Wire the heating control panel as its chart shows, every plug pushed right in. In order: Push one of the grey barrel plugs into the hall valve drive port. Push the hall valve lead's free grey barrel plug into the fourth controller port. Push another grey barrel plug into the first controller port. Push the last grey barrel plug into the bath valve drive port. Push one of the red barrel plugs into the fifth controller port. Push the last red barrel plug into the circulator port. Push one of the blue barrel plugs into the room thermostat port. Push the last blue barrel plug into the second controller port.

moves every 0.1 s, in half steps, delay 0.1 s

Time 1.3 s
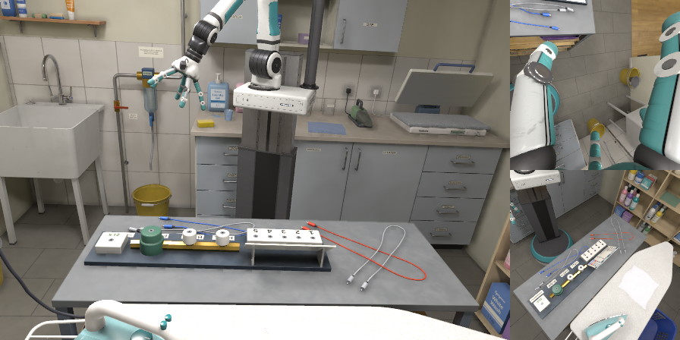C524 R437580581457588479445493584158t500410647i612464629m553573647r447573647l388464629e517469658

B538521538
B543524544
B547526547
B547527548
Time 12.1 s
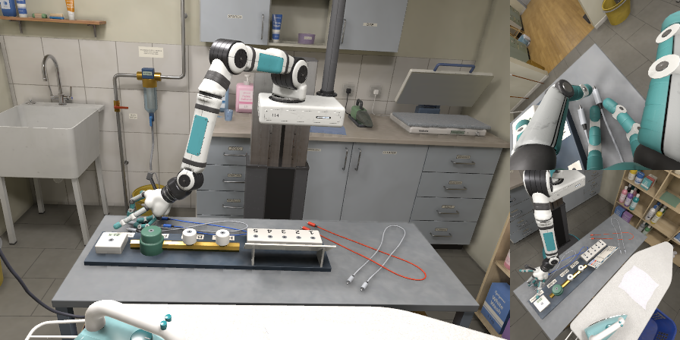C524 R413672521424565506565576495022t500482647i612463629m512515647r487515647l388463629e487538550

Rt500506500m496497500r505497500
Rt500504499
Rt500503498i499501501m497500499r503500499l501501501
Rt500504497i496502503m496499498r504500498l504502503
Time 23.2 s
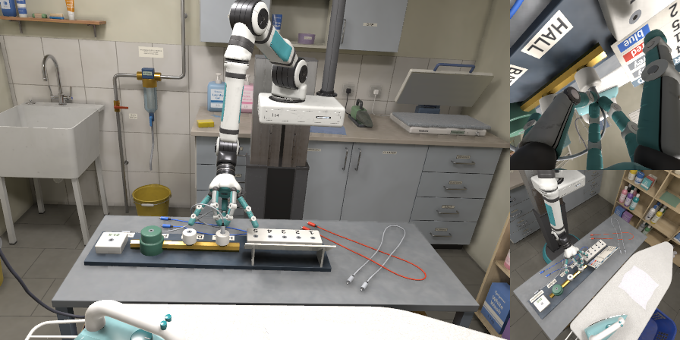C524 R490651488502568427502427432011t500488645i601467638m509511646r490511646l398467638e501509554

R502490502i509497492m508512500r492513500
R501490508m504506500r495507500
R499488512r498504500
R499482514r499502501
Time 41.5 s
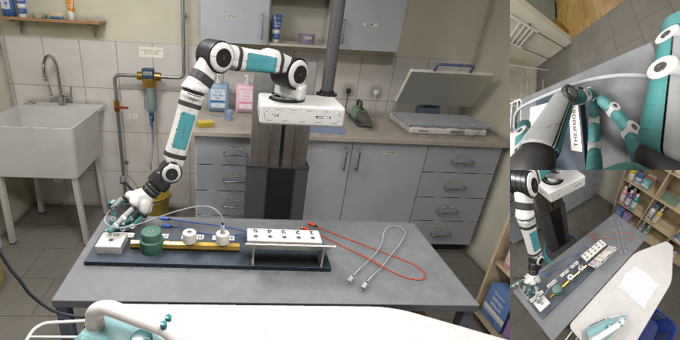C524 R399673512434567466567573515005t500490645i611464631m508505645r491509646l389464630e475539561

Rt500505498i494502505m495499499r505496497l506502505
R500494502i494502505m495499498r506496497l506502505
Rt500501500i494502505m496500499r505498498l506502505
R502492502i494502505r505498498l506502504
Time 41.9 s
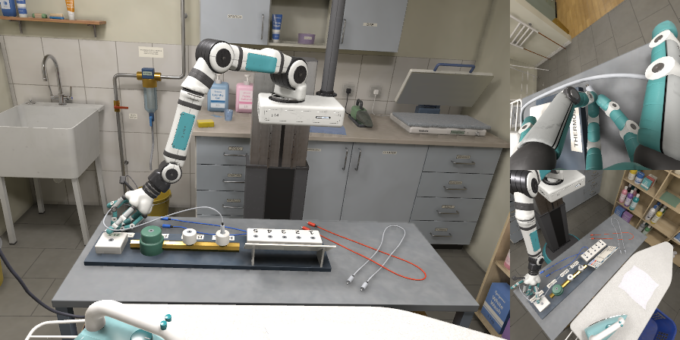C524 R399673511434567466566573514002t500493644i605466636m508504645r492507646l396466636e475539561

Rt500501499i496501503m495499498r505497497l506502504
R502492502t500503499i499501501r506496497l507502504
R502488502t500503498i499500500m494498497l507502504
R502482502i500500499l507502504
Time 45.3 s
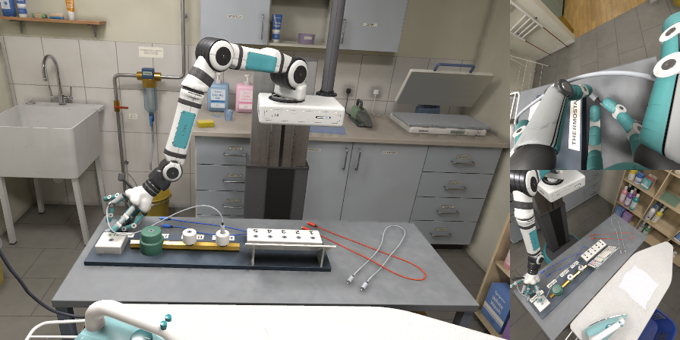C524 R399671511432564464559576525025t500479646i613464629m513516646r488517647l388463629e475538561

R511498491
R509498491
R507498492
R506498496m499502500
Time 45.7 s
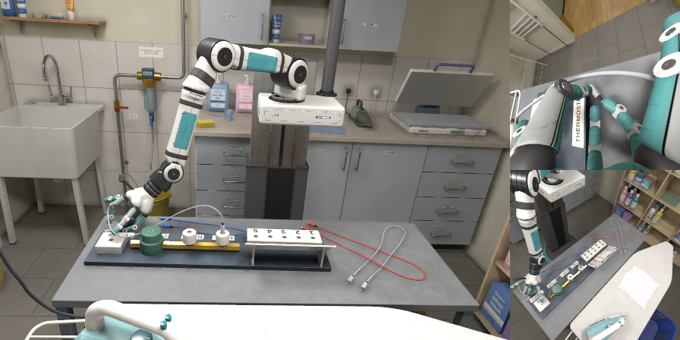C524 R400671509432564465559576525025t500479646i613464629m513516646r488517647l388463629e476538560

hold
Rm498503501
hold
R500498502
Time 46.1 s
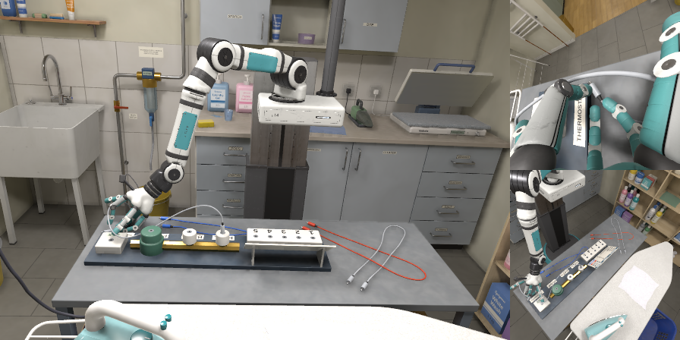C524 R401671509432564465559576525025t500479646i613464629m512516647r488517647l388463629e476538560

R496498500m499503501
R490498499
R490500499
R490500497
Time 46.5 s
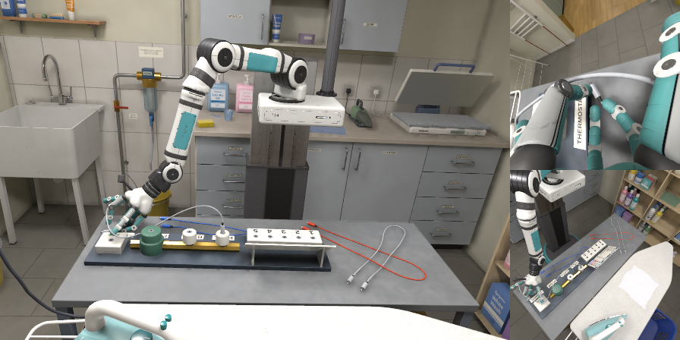C524 R399671508432565465560576525025t500479646i613464629m511517647r488517647l388463629e476539560

R490500497
R492504499t500501500m499499500r501499500
R500508502t500505500m498495500r503496500
R504512502t500508500r505493500
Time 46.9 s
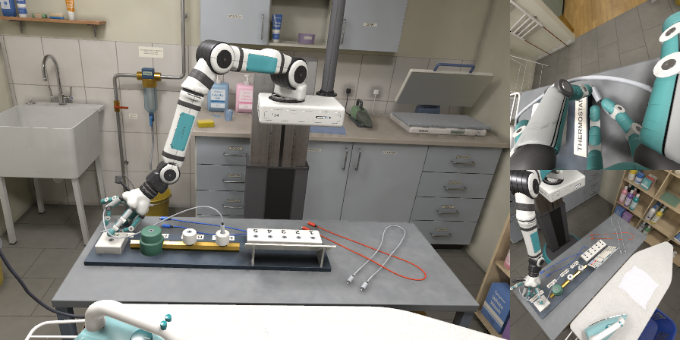C524 R398672508432565465560576525021t500481646i613464629m510514646r488515647l388463629e475540560

R504510502t500505500m498497500r503496500
Rt500505500m497498501r504497500
R502504502t500501499m498502500r502500499
Rt500505498i499500502m497500499r504498498l502501502
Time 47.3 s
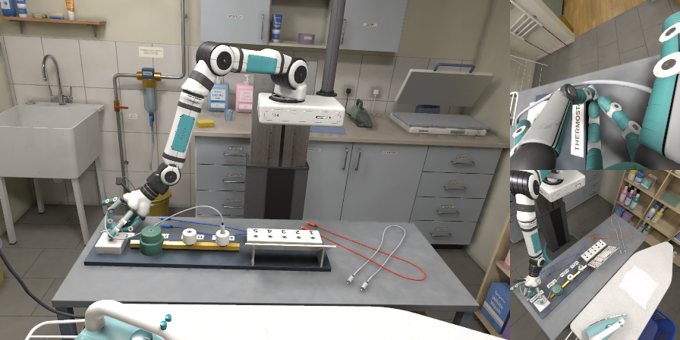C524 R398673508432565465560576525008t500487646i613464629m509507646r491509646l388463629e475541560

R500500502t500507496i496501504m495498497r505495497l505502504
Ri494502505m495498498r505496497l506502505
R500496502i494502505l506502505
Ri494502505l506502505
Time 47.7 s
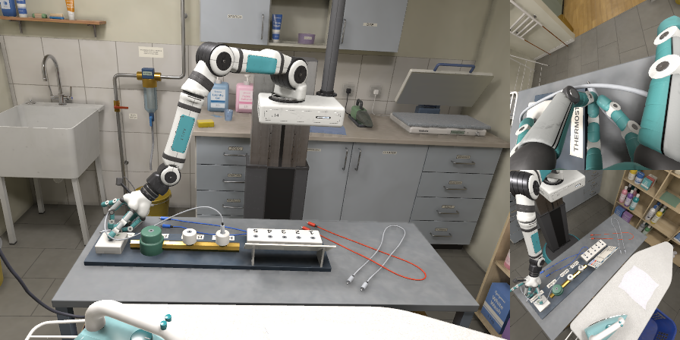C524 R398673508432565465560576525002t500493643i607465634m508506644r492506645l393465634e475541560

R502494500i494502505l506502504
R502492502t500499501i494502504m497501499r503500499l506502504
R502492502t500497502i494502504m498502500r502501500l506502504
R502492502t500498501i495502503m497502500l503501502
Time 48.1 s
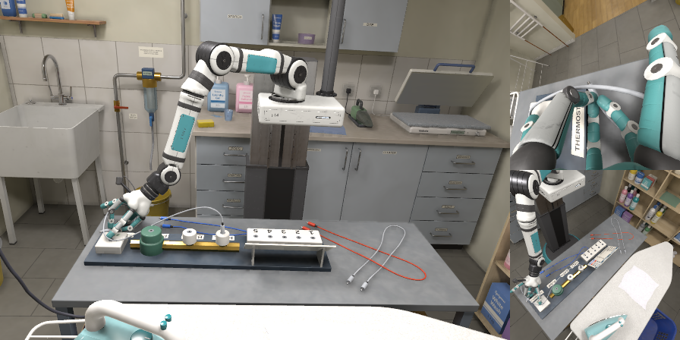C524 R398672508432564464559576525003t500492644i601467639m508506645r492507645l400468639e475541560

R502488502i496501502m497501500l503501502
R502482502r503500499
R502474502
R502468502t500501500i499500501m497499499r503499499l502500501
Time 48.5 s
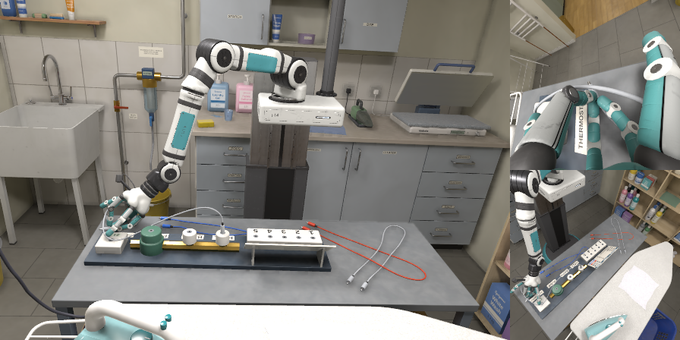C524 R398669508432564464559577525004t500491644i597469641m508508646r492508646l402468640e476538561

R502466502i498501502l503501502
R502470502i497501502r504498498l504501502
R502482502t500502499i496501502m496498498l504501503
Rt500502499i496501502m496497498r505497498l504501502
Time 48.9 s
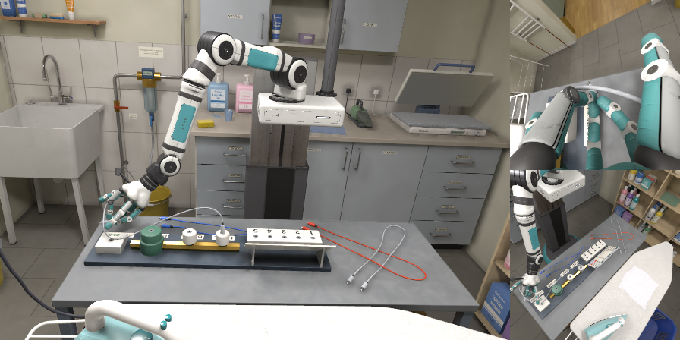C524 R398663508432564464559577525003t500492644i594469643m508507646r492507646l406469642e477533561

Rt500502499i496501502l504501502
R502496502
R502496502t500502499i497501501m495498497r505497497l502501501
hold
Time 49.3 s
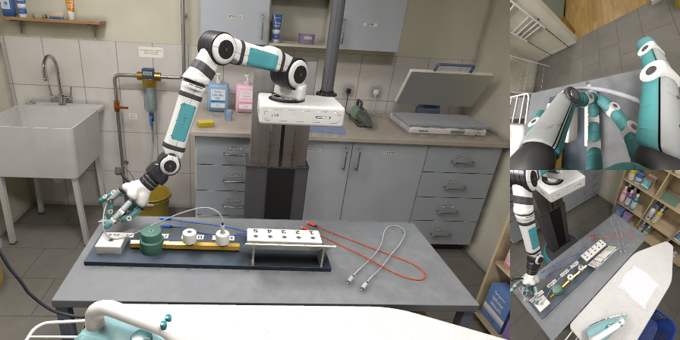C524 R398663508432564464559576525001t500494643i590471644m508506645r493506646l409470644e477533561

hold
Rm495498498
Rl501500501
hold
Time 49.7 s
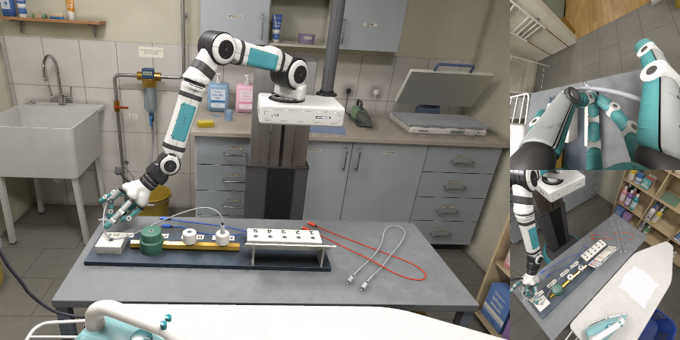C524 R398663508432564464559576525001t500494643i589471645m508506645r493506645l410471645e477533561

hold
hold
hold
R506484504
R516468507
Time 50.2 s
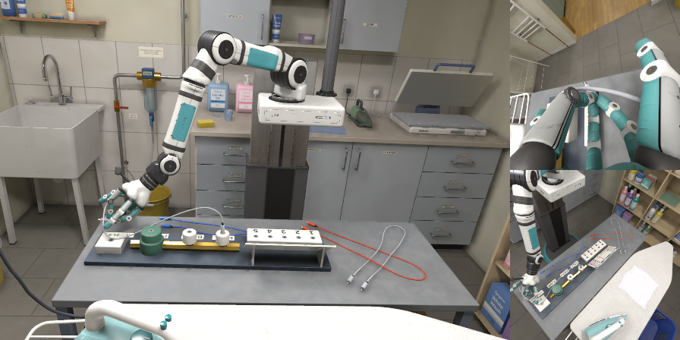C524 R398663508432564464559576525001t500494643i589471645m508505645r493506645l411471645e477532562

R537450513502498498500
R559440516504494496500
R577442518504492494500
R589452516507492492500
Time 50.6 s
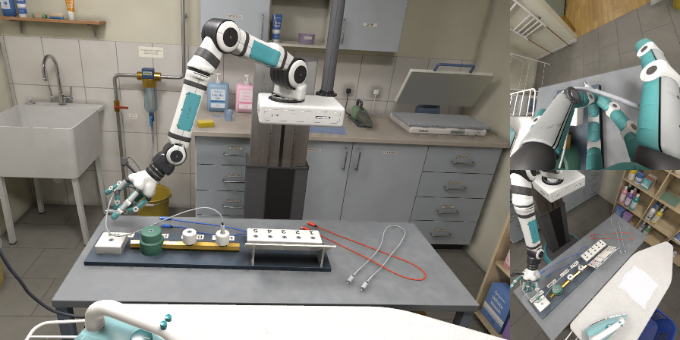C524 R407653511434566464560575528001t500494643i589471645m508505645r493506645l411471645e483517564

R595460515507490492500
R597468513507490492500
R597472513507492490500
R598476509505496486500
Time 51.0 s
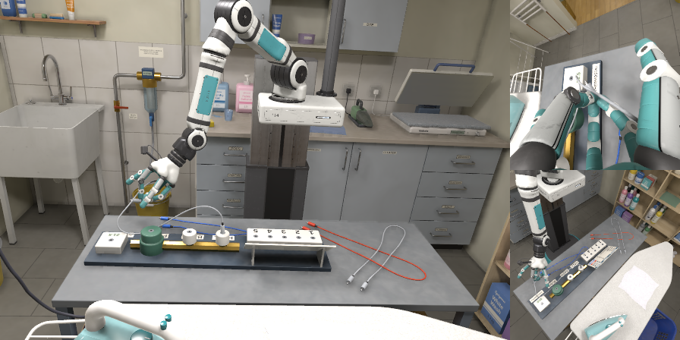C524 R428645514441571463562570536001t500494643i589471645m508506645r493506645l411471645e493504565

R594478507501506480500
R586482504500516474500
R574486501498520472500
R564488501496522472500
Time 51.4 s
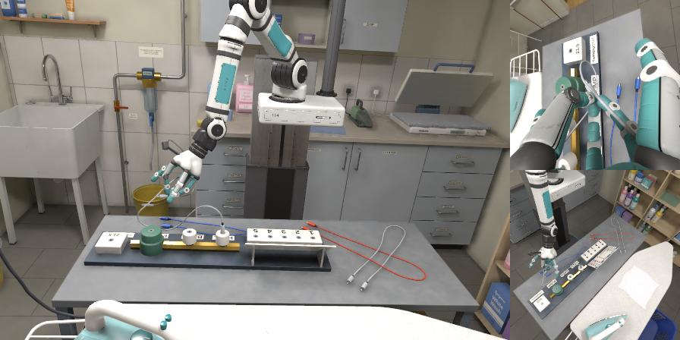C524 R448641515450580467574559532001t500494643i589471645m508506645r493506645l411471645e503495566

R554490502496522472500
R550492502494522473500
R544492501494522473500
R542492501494522473500
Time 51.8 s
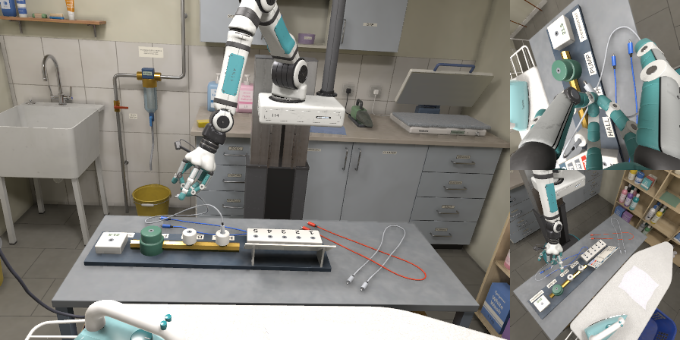C524 R460640515462588471589543516001t500494643i589471645m508506645r493506645l411471645e508491568

R538492499492522473500
R538496501492524473500
R534496502492524475500
R534496502492522475500
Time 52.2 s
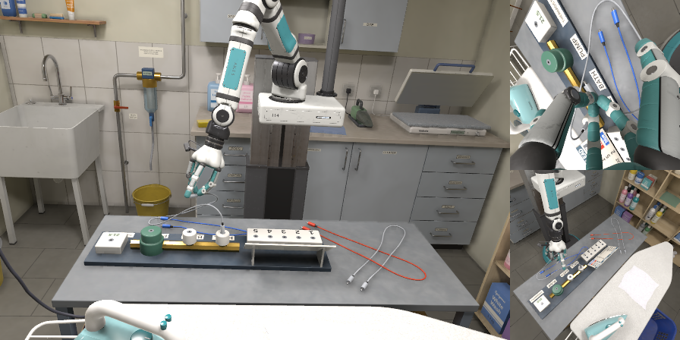C524 R469639514475593471597525497001t500494643i589471645m508506645r493506645l411471645e510489570

R534498502492522473500
R532498502492522473500
R530498502492522475500
R530498502492522475500
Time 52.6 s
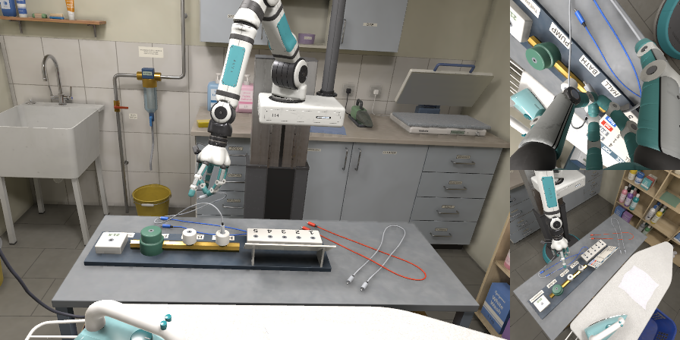C524 R477638514488594469598506479001t500494643i589471645m508506645r493506645l411471645e510488571

R530498500490522475500
R530498500490522475500
R528500502490522475500
R528500502492524475500
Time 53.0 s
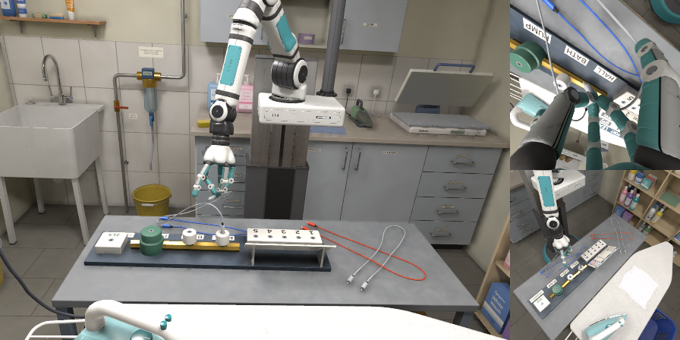C524 R484638513500593463592486463001t500494643i589471645m508505645r493506645l411471645e509488572

R530500502492524475500
R530502500490522475500
R530502500490522475500
R532502502492524475500
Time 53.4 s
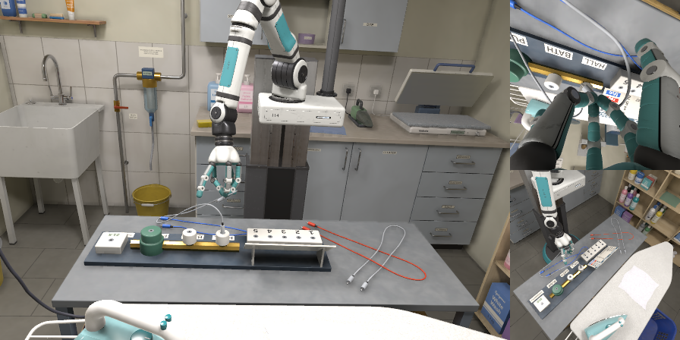C524 R490639513510589456580467450001t500494643i589471645m508505645r493506645l411471645e507489572

R534504502492524475500
R534504498490522475500
R534504498490522475500
R536506499492524475500
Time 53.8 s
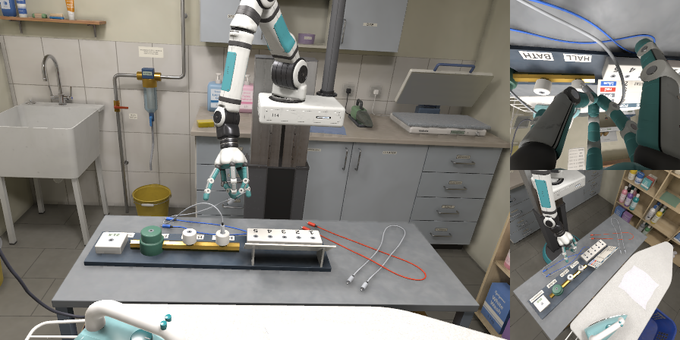C524 R498640512517583448562449440001t500494643i589471645m508505645r493506645l411471645e506491570

R538508497492524477500
R542508495492524477500
R547510493492524475500
R553514490490524475500
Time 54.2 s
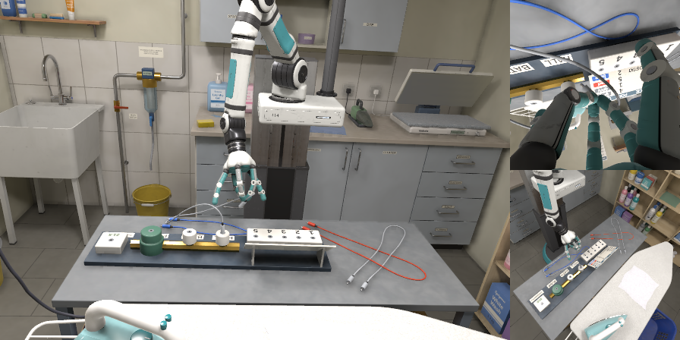C524 R507641510521577439539437433001t500494643i589471645m508505645r493506645l411471645e506494565

R562520480490524477500
R566526473489524479500
R561534466489520485500
R549536461489514489500
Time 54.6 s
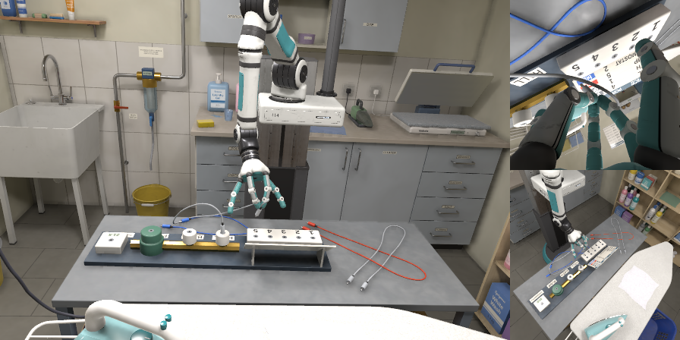C524 R520646505521568430516427433001t500494643i589471645m508505645r493506645l411471645e511504553

R530528468490508493500
R513516481494504498500
R503506492
hold
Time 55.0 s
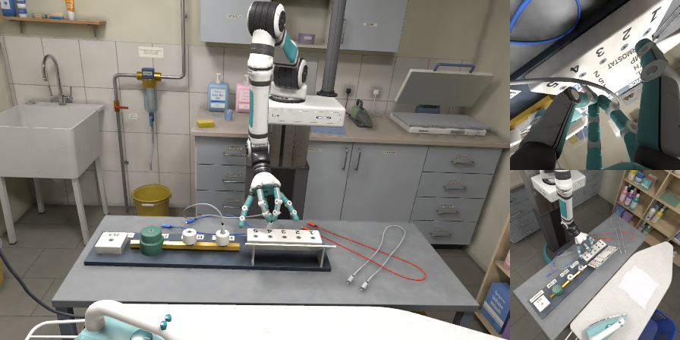C524 R526652498519564425509423437001t500494643i589471645m508505645r493506645l411471645e514511547

hold
hold
hold
hold
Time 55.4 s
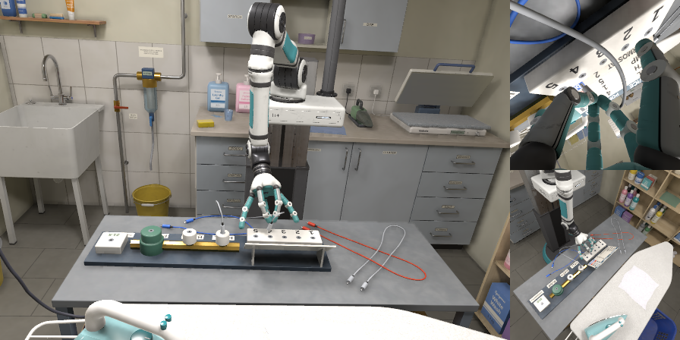C524 R526652498519564425509423437001t500494643i589471645m508505645r493506645l411471645e514511547

R498498500
hold
hold
hold
